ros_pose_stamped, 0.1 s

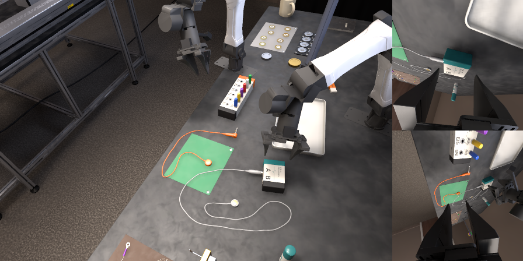R 364 -236 198, 32 49 -81, -47 83 31, 34. L 429 105 67, 52 19 -83, -46 89 -8, 75. Camera 943 268 792, -46 -46 -76, -63 77 -8
right_pose: {position: {x: 0.3639, y: -0.2364, z: 0.1975}, orientation: {x: -0.201, y: 0.930, z: 0.215, w: 0.221}}
right_gripper: {position: 0.0336}
left_pose: {position: {x: 0.4292, y: 0.1055, z: 0.0668}, orientation: {x: -0.237, y: 0.927, z: 0.031, w: 0.291}}
left_gripper: {position: 0.0750}

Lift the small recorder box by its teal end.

right_pose: {position: {x: 0.3679, y: -0.2238, z: 0.2014}, orientation: {x: -0.273, y: 0.914, z: 0.188, w: 0.233}}
left_pose: {position: {x: 0.4370, y: 0.1011, z: 0.0626}, orientation: {x: -0.237, y: 0.926, z: 0.034, w: 0.291}}
